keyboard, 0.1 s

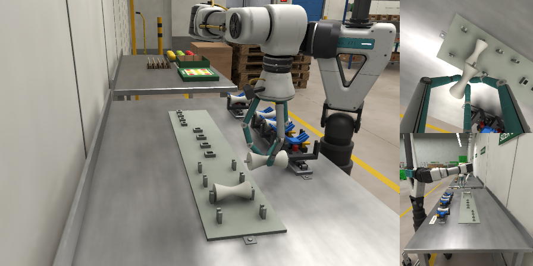R 159 323 673, -1 100 3, -17 -4 99, 18, tips 0 -20 199, 9 9 197, -9 9 197. Base. Camera 438, 1 37 93, 100 -2 0

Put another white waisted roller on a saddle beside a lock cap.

> d15 r3 w19 i1 x15
